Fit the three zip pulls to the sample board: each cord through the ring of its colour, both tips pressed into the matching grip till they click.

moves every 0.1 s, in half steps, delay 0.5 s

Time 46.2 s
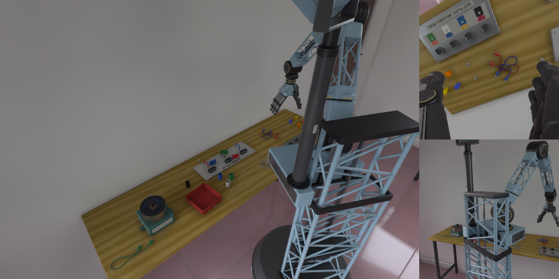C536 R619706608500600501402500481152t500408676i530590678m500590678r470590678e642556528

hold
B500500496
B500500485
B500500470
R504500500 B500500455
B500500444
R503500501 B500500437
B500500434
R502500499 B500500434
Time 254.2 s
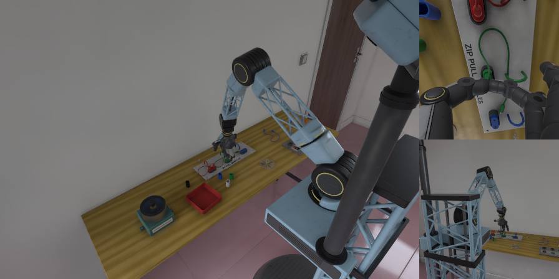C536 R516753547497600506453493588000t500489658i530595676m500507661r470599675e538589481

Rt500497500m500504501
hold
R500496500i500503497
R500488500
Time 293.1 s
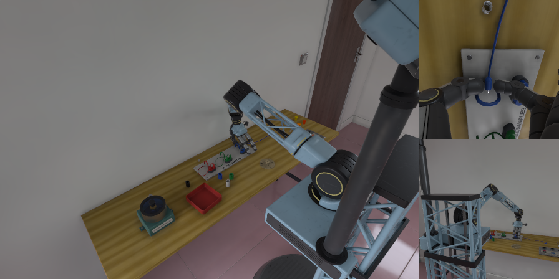C536 R540764584511598486560482422013t500480658i530619661m500517660r470620660e530629499

R517506515i500504496
R510506508t500498502r500503497
Rt500497502
hold
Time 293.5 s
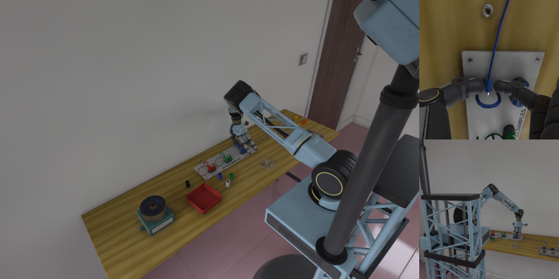C536 R541764585511598486560482422013t500481658i530622660m500517660r470622659e531630500

Rt500496503
hold
Rt500495504
hold
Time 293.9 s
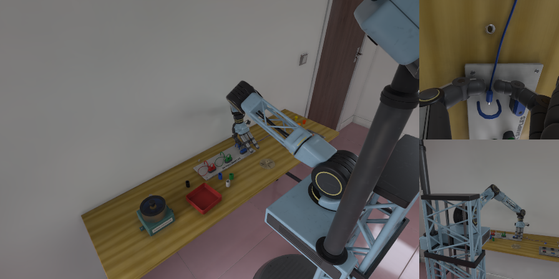C536 R545765589511599487561483423011t500482656i530622660m500517660r470622659e533632503

hold
Rt500494504
hold
Rt500494505
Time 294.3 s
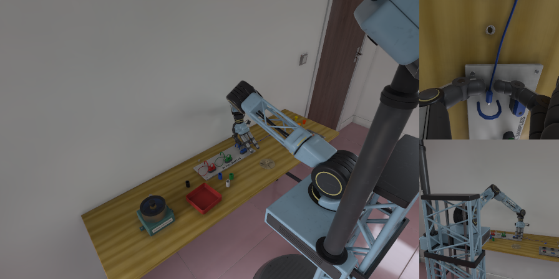C536 R545765589511599487561483423012t500482656i530622660m500517660r470622659e533631503

Rt500500503i500503497m500497500r500502498
Rt500503502m500495500
R500506500t500504501m500495500
Rm500495500r500503497
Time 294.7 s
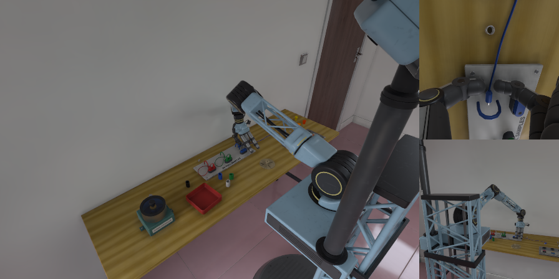C536 R545765589511599487561483423012t500482657i530622660m500517660r470622659e533631503

Rt500503501m500495500
Rt500503501m500495500
Rt500503501m500495500
Rt500503501m500495500
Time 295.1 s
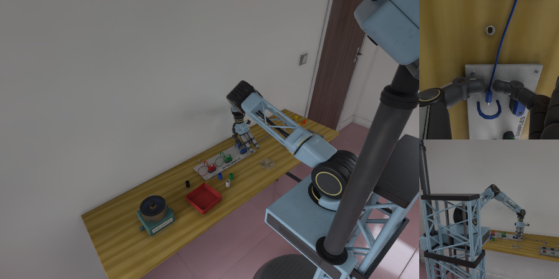C536 R545764589511599487561483423009t500483657i530621660m500515660r470621660e533631503

Rt500503501m500494500
Rt500504501
Rt500499500m500497498
Rt500504497i500502498m500490493r500502498
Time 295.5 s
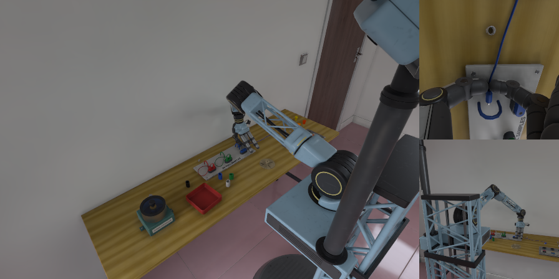C536 R545765589511599487561483423000t500487657i530621660m500509660r470621661e533632503

R501506497t500509494i500499501m500482488r500499501
R497504495t500513492i500495504m500477484r500495504
R493504493i500493505r500493505
R485504488i500492506r500492506
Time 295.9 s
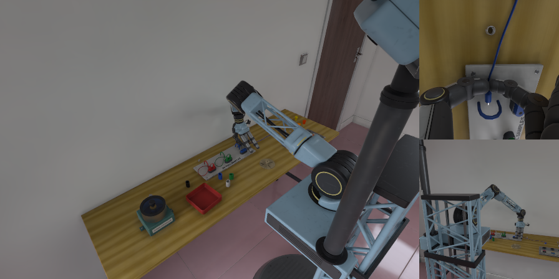C536 R545764589511599487561483423000t500489658i530621660m500507662r470621661e533631503

R481504486i500492506r500492506
R480504484i500492505r500492505
R480504484i500495503r500495503
R484504486r500498501
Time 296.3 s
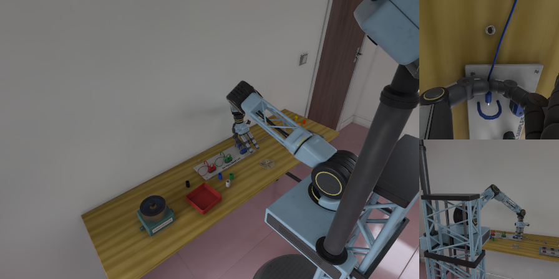C536 R545765589511599487561483423000t500489657i530619662m500507661r470618663e533631503

R489504490i500496502r500496502
R494504494i500495503r500495503
Ri500495503
Ri500495502r500496502
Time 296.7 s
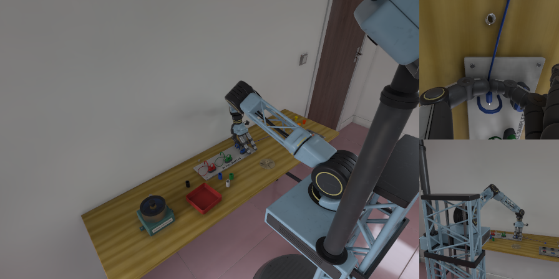C536 R542765586511599487561483423000t500489657i530609669m500507661r470609670e531631501

Ri500497501
Ri500498501
Ri500496502r500498501
Rr500498501
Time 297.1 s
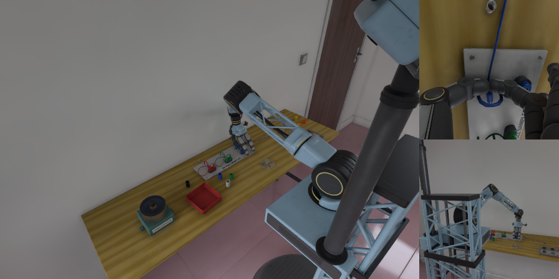C536 R540765585511598487561483423000t500489657i530604672m500507661r470604672e530630500

Ri500497501
Ri500498500
Rm500478484
Rt500508495i500508496m500485489r500506496
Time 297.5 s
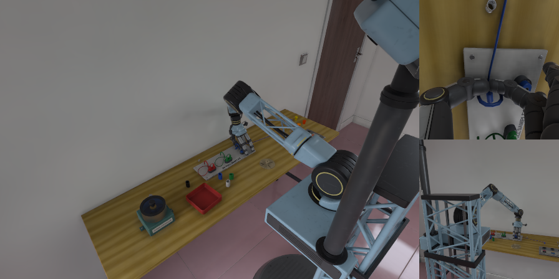C536 R539765585511598487561483423000t500489657i530599674m500507661r470600675e530630500

Rt500499498i500520489m500499495r500515491
Rt500492501i500522487m500510498r500523484
Rt500491501i500520487m500511499r500519487
Rt500490503i500514489m500511501r500514489
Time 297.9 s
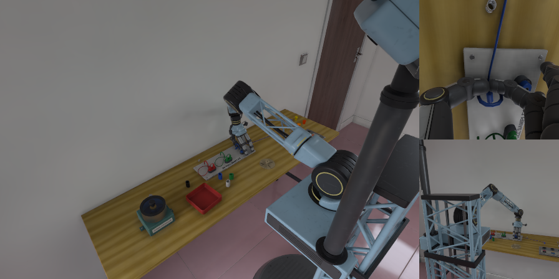C536 R539765585511598487561483423000t500489657i530595676m500507661r470598675e530630500

Rt500491502m500505501
Rt500492502m500501500
Rt500492503
hold
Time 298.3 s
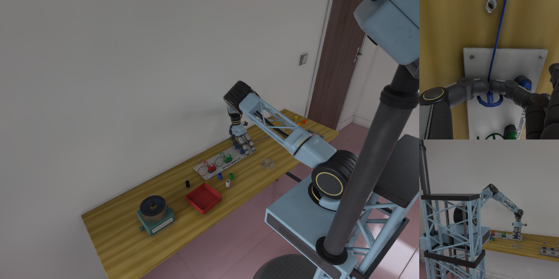C536 R539765584511598486561483423000t500488656i530611668m500509659r470611668e530630500

R498502501
R498496501t500495504
R500486500
R499468498
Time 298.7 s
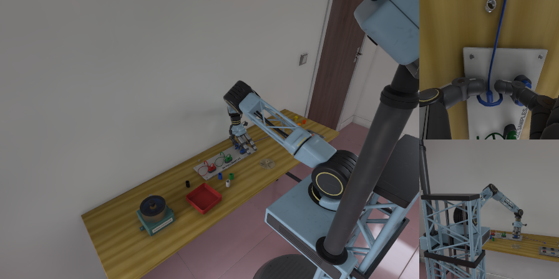C536 R539765584511599487561483423014t500481656i530624657m500518660r470624657e530630499

R495456496498500501500t500502500
R481460486496502505500t500504498
R471472478494502506500t500505498
R468482476494502506500e495484489
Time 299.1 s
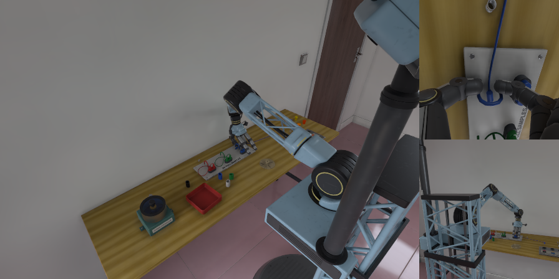C536 R539764585511599487561483423017t500478658i530624657m500518660r470625657e530630499

R475490480496500505500e495492492
R489498490498500504500e499498498
hold
hold
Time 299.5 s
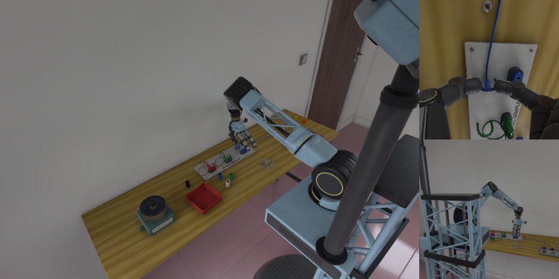C536 R538757583509599485561483423018t500477659i530624657m500518660r470625657e530624498

R502512499500500496500
R503526498502498492500
R502538496501498490500
R501538497501498490500
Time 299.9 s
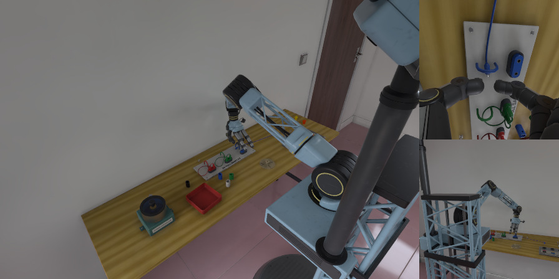C536 R533754579506598483561483423015t500480658i530624657m500518660r470625657e529621496

R502532499
R500524500
hold
hold
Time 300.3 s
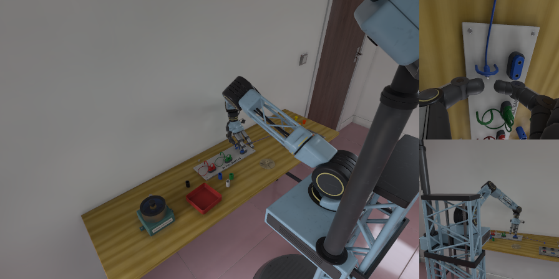C536 R533757579508598483561481423014t500480658i530624657m500518660r470625657e528624496

Rt500499500
hold
Rt500500501m500499500
R500502500t500504500m500495500
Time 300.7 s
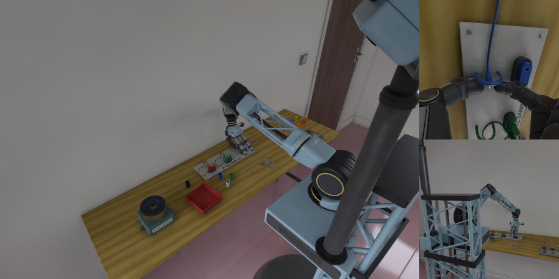C536 R533764579513598483561479423014t500480658i530624657m500518660r470625657e526630496

hold
Rt500505500m500495500
Rm500495500
Rt500504500m500501500
Rt500499500m500499500
Rt500501499i500498502m500496498r500498502
